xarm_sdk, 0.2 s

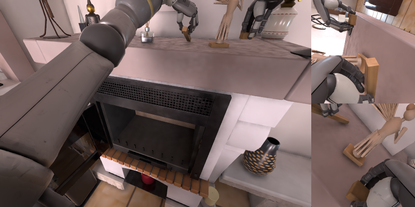R 632 -83 1483, 0 0 -100, 98 19 0, 25, tips 13 21 104, 17 59 106, 3 59 105, -11 53 102, -24 54 92. L 709 117 1484, 55 0 -84, -1 100 0, 12, tips 13 -27 104, 18 -51 105, 3 -50 105, -10 -46 102, -23 -47 92. Camera 122 31 1522, 77 29 -56, 35 -94 0
right.set_servo_cartesian([631.6, -83.4, 1483.4, 180.0, 0.1, 100.8])
right.set_gripper_position(261)
right.move_thumb(13.2, 21.4, 104.3)
right.move_index(17.4, 58.8, 105.6)
right.move_middle(3.1, 58.6, 105.4)
right.move_ring(-10.5, 53.0, 102.5)
right.move_little(-23.6, 54.2, 92.0)
left.set_servo_cartesian([709.4, 117.2, 1483.6, -179.8, 33.4, -179.5])
left.set_gripper_position(122)
left.move_thumb(12.7, -26.7, 104.3)
left.move_index(18.3, -51.4, 105.3)
left.move_middle(3.3, -50.3, 105.1)
left.move_ring(-10.3, -45.6, 102.2)
left.move_little(-23.0, -47.1, 91.6)

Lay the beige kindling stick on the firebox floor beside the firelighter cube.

right.set_servo_cartesian([631.4, -83.6, 1483.5, 180.0, 0.1, 100.8])
right.set_gripper_position(107)
right.move_thumb(14.1, 41.1, 98.0)
right.move_index(17.6, 46.9, 102.5)
right.move_middle(3.3, 50.6, 103.0)
right.move_ring(-10.5, 52.9, 102.5)
right.move_little(-23.6, 54.7, 92.0)
left.set_servo_cartesian([708.9, 117.2, 1483.6, -179.8, 33.4, -178.3])
left.set_gripper_position(1)
left.move_thumb(13.8, -39.8, 100.2)
left.move_index(17.3, -43.4, 102.5)
left.move_middle(3.7, -45.4, 103.3)
left.move_ring(-10.3, -46.3, 102.2)
left.move_little(-23.1, -47.7, 91.6)
